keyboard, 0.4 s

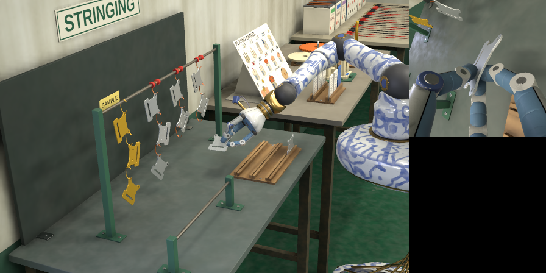R 43 728 1727, -80 51 -30, 38 83 40, 0, tips 0 -9 147, 6 5 146, -5 5 146. Base. Camera 855, -1 38 92, 100 4 0

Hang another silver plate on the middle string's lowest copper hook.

> a30 r8 s7 k3 q18 j15
